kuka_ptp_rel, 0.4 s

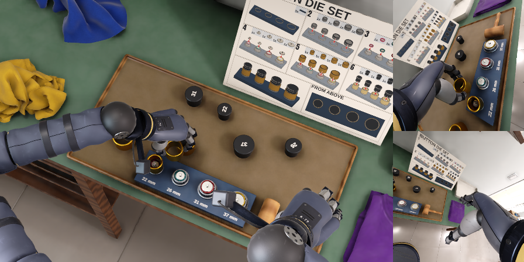R joints 128 19 -80 102 -87 100 -96, 433 5 396, 0 0 -100, 100 0 0, 96, tips 15 -12 123, 21 106 124, 4 106 125, -13 107 122, -28 104 102. L joints 56 80 -58 114 82 -54 3, 491 333 94, 0 0 -100, -87 50 0, 36, tips 15 -21 124, 23 -72 126, 6 -72 126, -10 -42 56, -22 -42 51. Torso joints 619. Camera 147 -38 1321, 31 27 -91, 65 -76 0

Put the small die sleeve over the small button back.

L: PTP_REL {A1 -1.23, A2 -0.14, A3 -0.59, A4 7.32, A5 -6.49, A6 0.00, A7 9.22}
L: GRIP(20.7)
